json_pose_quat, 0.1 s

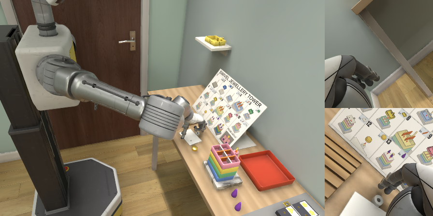R 630 -244 832, 1 0 -100, 99 17 1, 104, tips 9 -10 133, 25 113 135, 7 112 136, -11 43 71. L 246 310 668, 13 5 -99, -99 5 -13, 104, tips 9 10 133, 25 -112 135, 7 -113 135, -11 -113 131. Base. Camera 182 -943 1550, 30 76 -58, 94 -33 6
{"right": {"position": [0.630, -0.244, 0.832], "rotation": [0.005, 0.646, 0.763, 0.005], "gripper": 0.104, "thumb": [0.009, -0.010, 0.133], "index": [0.025, 0.113, 0.135], "middle": [0.007, 0.112, 0.136], "ring": [-0.011, 0.043, 0.071]}, "left": {"position": [0.246, 0.310, 0.668], "rotation": [0.064, -0.689, 0.722, -0.027], "gripper": 0.104, "thumb": [0.009, 0.010, 0.133], "index": [0.025, -0.112, 0.135], "middle": [0.007, -0.113, 0.135], "ring": [-0.011, -0.113, 0.131]}, "base": [0.000, 0.000, 0.000]}

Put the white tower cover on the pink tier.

{"right": {"position": [0.631, -0.245, 0.818], "rotation": [0.006, 0.647, 0.762, 0.006], "gripper": 0.103}}
